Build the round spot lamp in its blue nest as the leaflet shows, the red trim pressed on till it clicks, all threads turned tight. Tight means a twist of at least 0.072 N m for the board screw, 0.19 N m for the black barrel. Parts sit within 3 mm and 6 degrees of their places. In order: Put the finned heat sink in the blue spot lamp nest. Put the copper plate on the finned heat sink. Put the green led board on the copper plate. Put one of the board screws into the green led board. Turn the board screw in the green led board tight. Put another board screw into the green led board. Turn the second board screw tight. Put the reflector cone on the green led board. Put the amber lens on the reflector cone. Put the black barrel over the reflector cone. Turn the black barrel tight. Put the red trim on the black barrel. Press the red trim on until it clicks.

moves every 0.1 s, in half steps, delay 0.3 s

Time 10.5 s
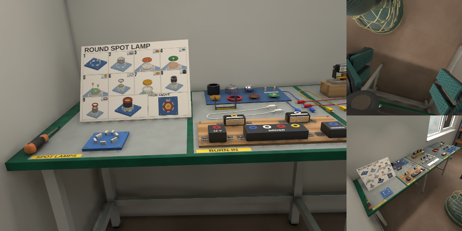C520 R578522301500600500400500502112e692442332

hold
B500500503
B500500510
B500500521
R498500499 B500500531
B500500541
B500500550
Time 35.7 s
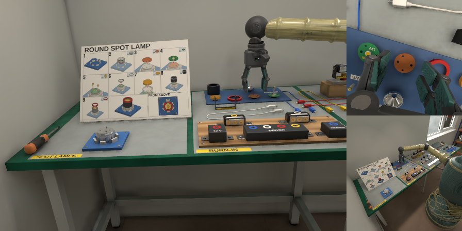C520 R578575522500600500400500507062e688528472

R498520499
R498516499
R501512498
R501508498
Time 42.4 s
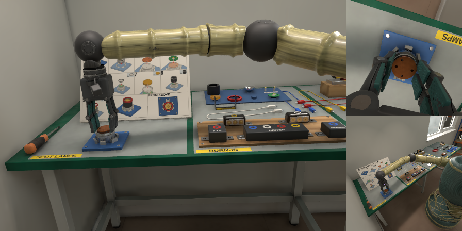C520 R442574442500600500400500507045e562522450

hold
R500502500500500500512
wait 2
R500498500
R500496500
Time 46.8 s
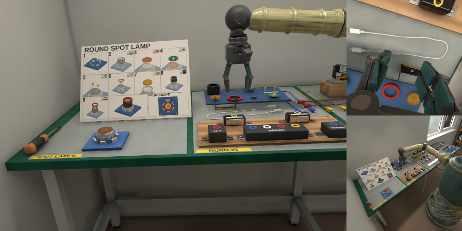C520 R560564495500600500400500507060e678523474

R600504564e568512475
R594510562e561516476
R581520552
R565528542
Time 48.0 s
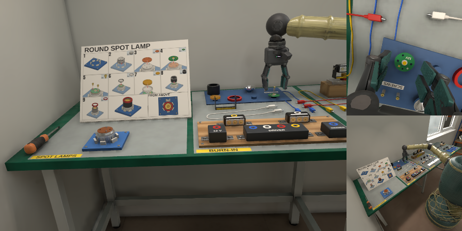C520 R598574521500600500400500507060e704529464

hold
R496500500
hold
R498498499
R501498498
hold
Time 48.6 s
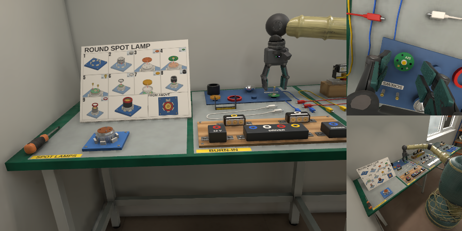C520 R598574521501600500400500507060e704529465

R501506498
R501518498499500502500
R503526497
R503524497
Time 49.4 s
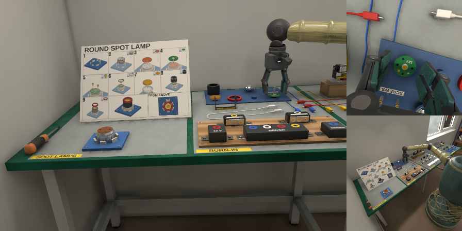C520 R599580520500600500400500507060e705531464

hold
R500500500500500500481
hold
hold
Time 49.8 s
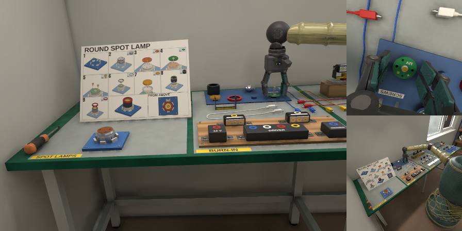C520 R599581521500600500400500507060e705531464

R499498497
hold
R498498499500500500496
hold
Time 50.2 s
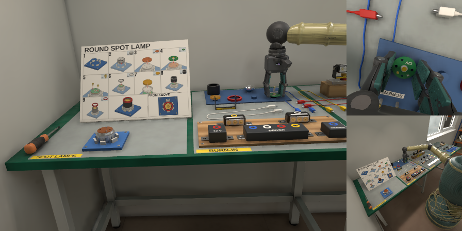C520 R598581521500600500400500507044e705531464

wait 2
R501492498
R499480497
R494460493
R485444488e490488505
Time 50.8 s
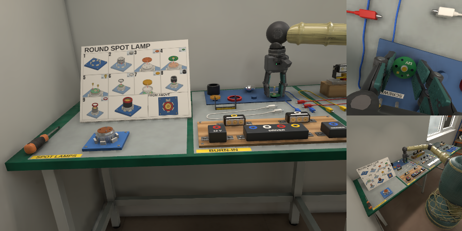C520 R598581521499600500400500507044e705531464

R468438471e479486509
R448444452e469480514
R426460435e459482518
R411478421
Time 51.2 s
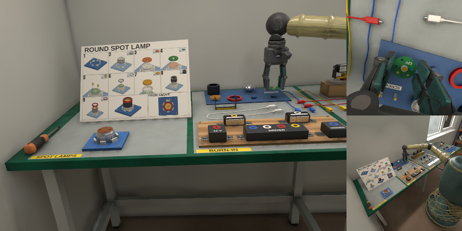C520 R595570517499600500400499507044e703529465

R403492418
R400496421
R394500425e421490527
R392500430500500500500e410492528
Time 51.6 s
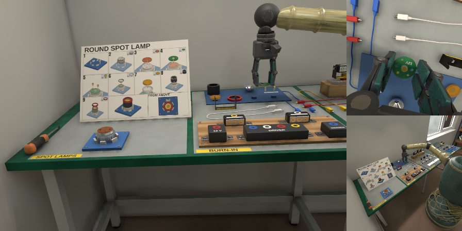C520 R577564501500600500400500507044e692524469

R390500436e403488525
R387498442e398486521
R382500444e390490518
R382500446
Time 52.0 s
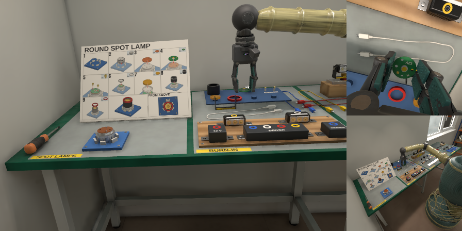C520 R553564486500600500400500507044e673521475

R383500448
R382498450
R381498454e384494496
R380500456e380498490
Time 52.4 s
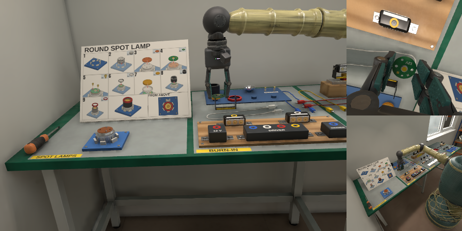C520 R527564474500600500400500507044e647518478

R379500458e380496484
R379498458e383492476
R377498457e383494470
R380500460e385496464
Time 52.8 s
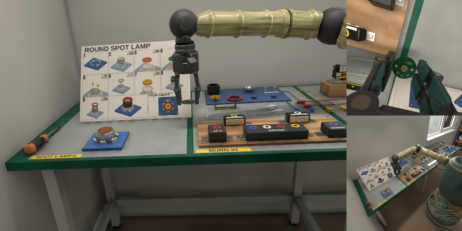C520 R501564464501600500400501507044e621517476

R380498460e384498457
R380500460e384500451
R382502461e386504445
R390506464
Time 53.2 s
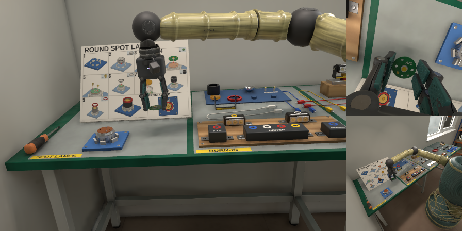C520 R474564454501600499400501507044e594516467

R403514467
R420522474
R443530482
R465534491
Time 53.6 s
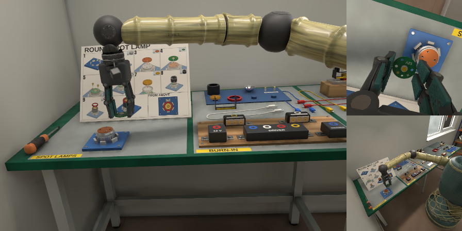C520 R450566445501600499400501507044e570517455

R485522499
R497508501
R502500501
hold
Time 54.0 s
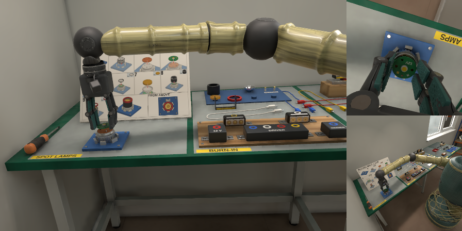C520 R441572442500600500400500507044e562520449

hold
R501500503
R503500503
R503500503
hold
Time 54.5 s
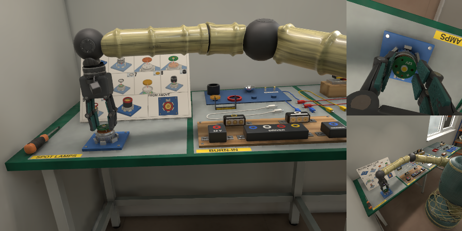C520 R441572442500600500400500507044e562520449

hold
hold
R501500498500502500500
R499502497
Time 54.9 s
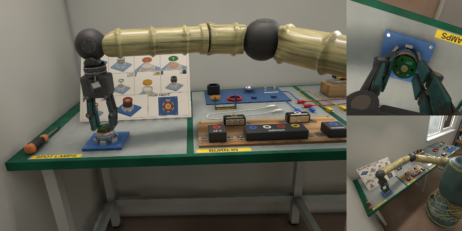C520 R442572443500600500400500507044e563520450

R499504497
R500506500
R500506500
R500504500
R500504500
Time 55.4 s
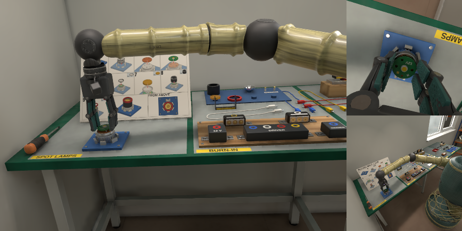C520 R442573442500600500400500508044e562521450

hold
hold
R500500500501500498512
hold
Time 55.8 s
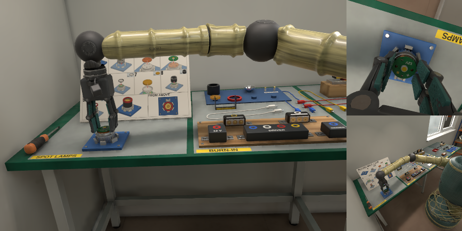C520 R442574443499600500400499508044e563521450

hold
hold
R501498498
R501496498
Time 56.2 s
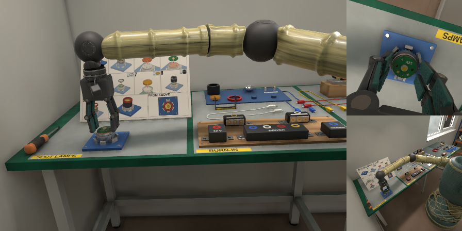C520 R442574443500600500400500508056e562521450

R500492500
R500494500
hold
hold
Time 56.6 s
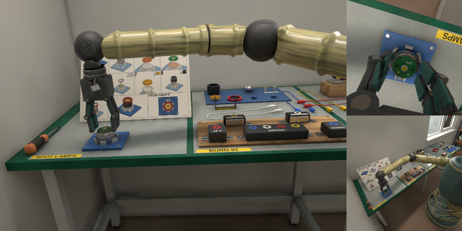C520 R442573443500600500400500508056e562521450

hold
hold
hold
R499500497
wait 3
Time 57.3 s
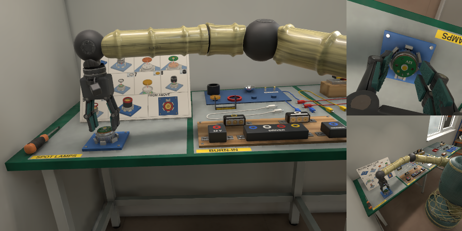C520 R442573442500600500400500508056e562521449

R501492498
R503482499
R518468505
R535462509500500500466
R562466517
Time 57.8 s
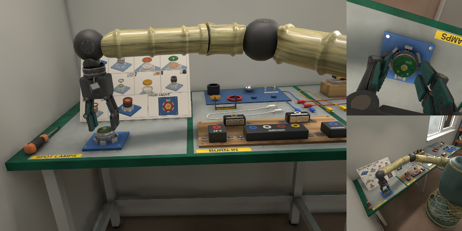C520 R442572442500600500400500508056e562520449

R582478521
R601488526
R613496530
R618498533e613506556
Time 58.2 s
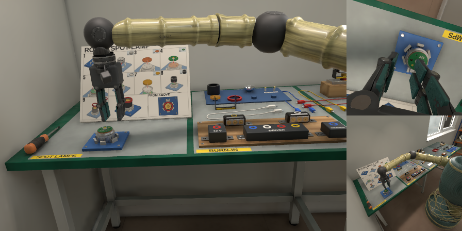C520 R454565446500600501400500508022e574515457

R621498532
R621500536
R620500540
R619500546
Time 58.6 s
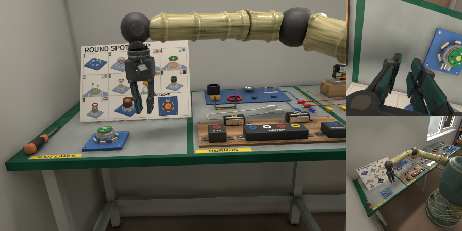C520 R483564453499600501400499508022e599515470

R615500551e613512524
R611500556e615516519
R610500560498498499500e609514512
R608498565
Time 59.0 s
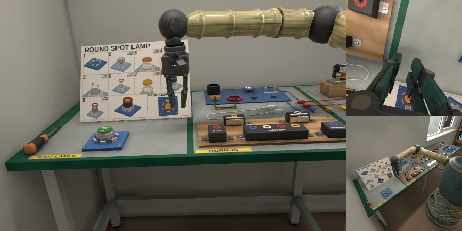C520 R505564463499600501400499508022e626516476

R604500568
R601500571
R598500574e590514494
R597500576e583514491
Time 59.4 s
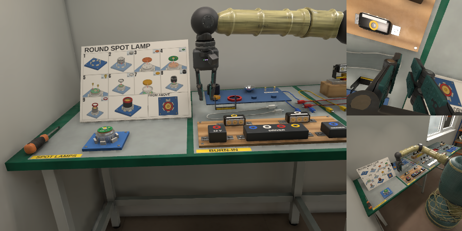C520 R529564477499600500400499507022e650519478

R594500579e580512488
R593498581e572512487
R590498584e568510485
R589500586e560506484
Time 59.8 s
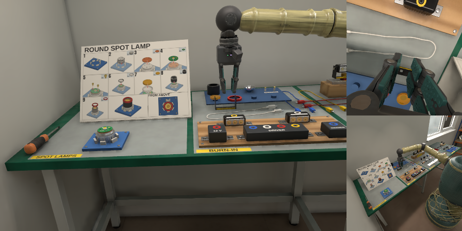C520 R551564494499600500400499507022e670522476

R587500585e553512486
R587498585
R587500585
R587500585
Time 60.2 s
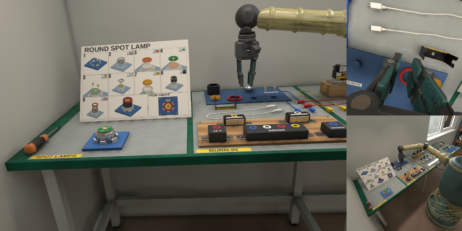C520 R571564513499600499400500507022e683524473

R587500585
R584504584
R577512577e520514493
R565524566
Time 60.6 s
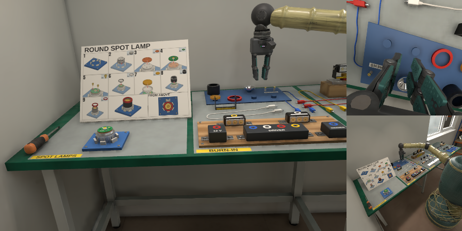C520 R590564532500600499400500507022e692525470

R551536552
R531540531
R515540517
R504526506
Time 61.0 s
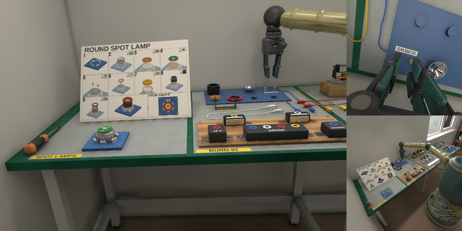C520 R605569547500600499400500507022e695528468

hold
hold
hold
hold
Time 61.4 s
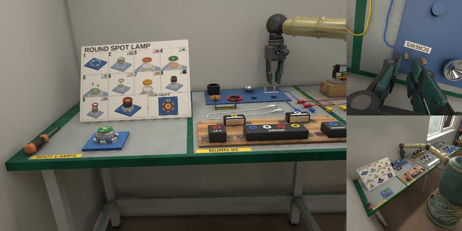C520 R607575550500600500400500507022e696530468

hold
R499508502500498500500
R500518504
R501520503
R500514500
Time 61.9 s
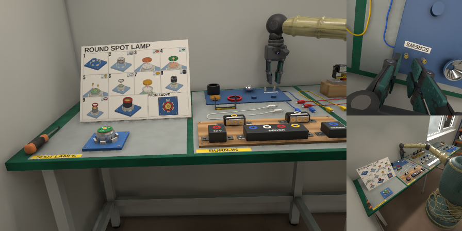C520 R607576550500600500400500507022e696530468

R498506499
R498504499
hold
R501498498500500500485
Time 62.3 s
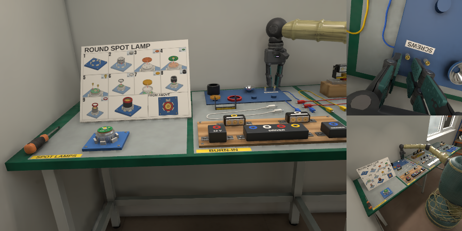C520 R608579550500600500400500506022e696531468

hold
hold
hold
hold
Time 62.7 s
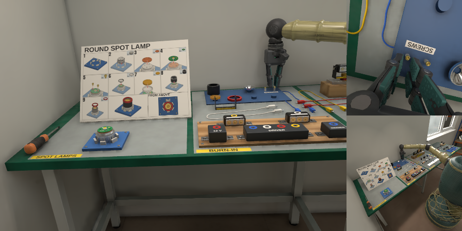C520 R608580550500600500400500506008e696531468

R501498498500500500497
R501498498500500500505
hold
R498500499
hold
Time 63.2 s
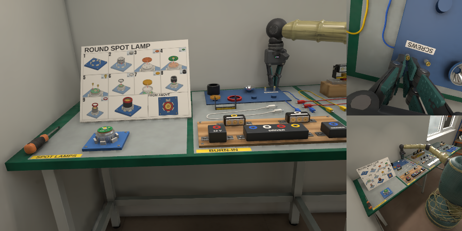C520 R608580550500600500400500506008e696531468

hold
hold
hold
R498498499
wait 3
R498482499
R498464499
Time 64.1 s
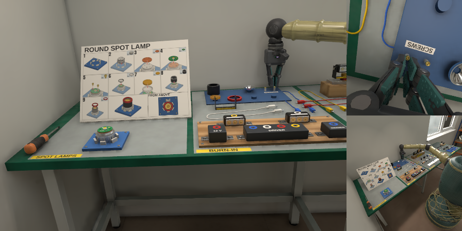C520 R608580550500600500400500506008e696531468

R492448493
R485440483
R466442466500504500500e490484503
R446450445500508500500e490490503
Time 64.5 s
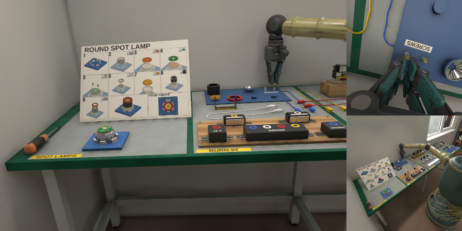C520 R606572549500600500400500507008e696528468

R426468426500512500500e485490505
R415482414498514499500e477492508
R410494410498514499500
R409498409498512499500
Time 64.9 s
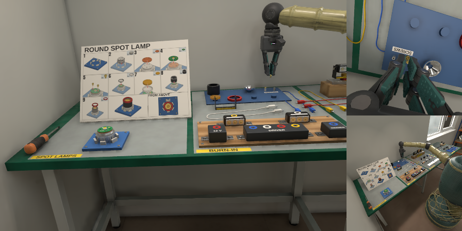C520 R596563539499600501401499512008e693525469

R407500408498512499500
R407500408497514501500e454492514
R406500410499514502500e447494516
R403500411500512500500e438492517
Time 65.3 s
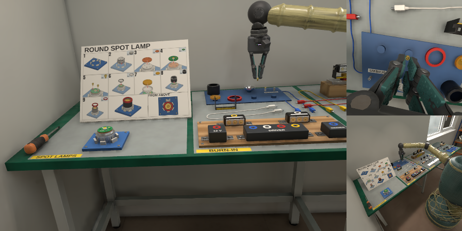C520 R576562519500600500402500522008e686523472

R398500414498512499500e429492518
R395500417497514501500
R397500424499514502500
R398500426500514500500
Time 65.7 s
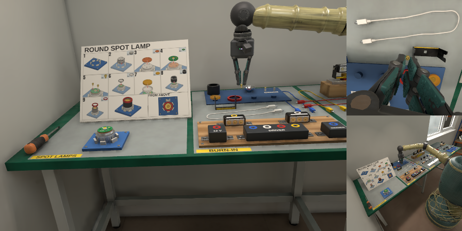C520 R555562499501600500405500532008e672521475

R394500429500512500500e405490508
R389500432499512502500e395492505
R387500437499514502500e393490500
R386498439500514500500e391490494
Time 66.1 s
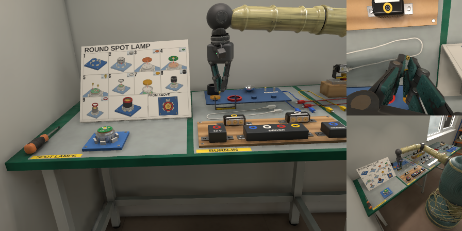C520 R532562483501600500409501541008e652517478

R383498442502512501500e387490488
R383500447502512501500e387490482
R382500450501514503500e385494477
R381500452501514503500
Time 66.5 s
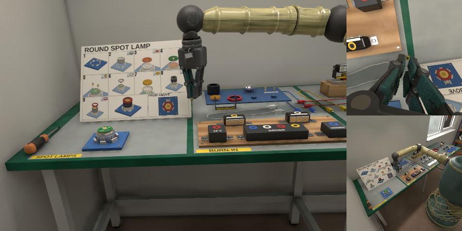C520 R504562468501600500414501551008e627515476

R379500453499512502500
R379500453501512503500
R384502455502514501500
R393506461502514501500
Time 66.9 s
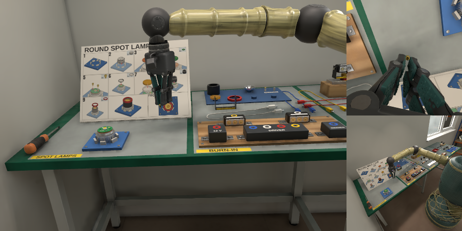C520 R477562457501600499420501560008e601513470

R404514465501512503500
R421522472501508503500
R446532479
R468536488
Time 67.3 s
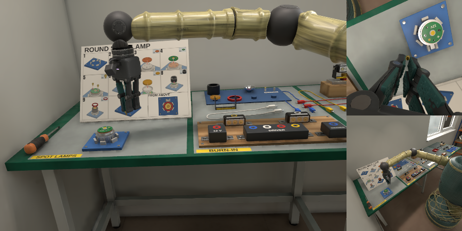C520 R455565448501600499426501567008e577513458

R488524498
hold
hold
R500500500
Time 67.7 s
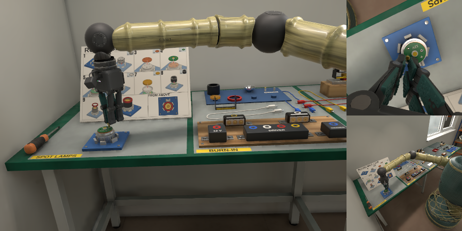C520 R449570445500600500427500568008e569517454

hold
R501500503500502500500
R503500503
R503502503e503506503
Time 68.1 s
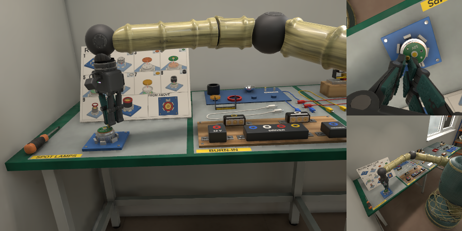C520 R449570445500600500427500568008e569517454

R501504503e501508503
R500506500e499508502
R500506500
R500506500
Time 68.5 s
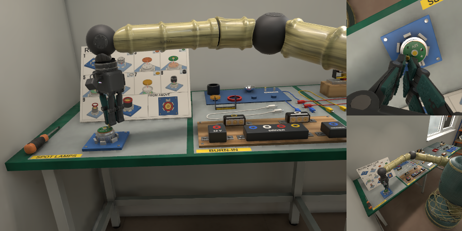C520 R449571446500600500427500568008e570518455

R500506500
hold
R500502500
hold
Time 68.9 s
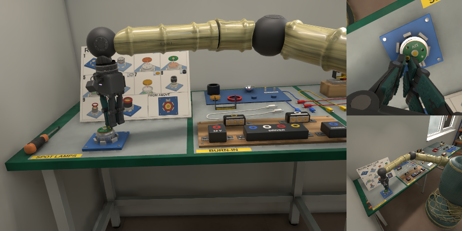C520 R449572446500600500427500568008e570519455

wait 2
R505500493500544500500e504440489
R509500487500588500500e503378469
R508498484501602498500e501382460
R503498482501602498500e498426467
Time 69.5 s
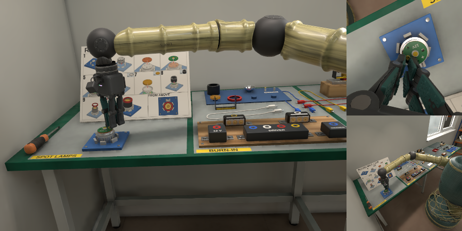C520 R449573446500600500430500571008e570514454

R502498484500600500500e497456480
R498498484500600500500
R494498483500600500500
R491498484500602500500
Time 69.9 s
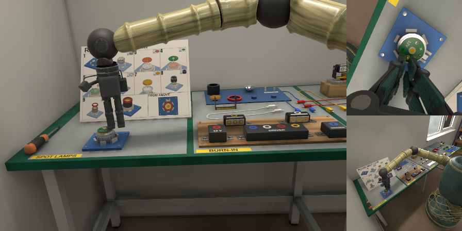C520 R451573442500600500499500600008e570496447

R490498488500588500510
R498498499500514500505
R506498511499438502500
R511498517499404502500
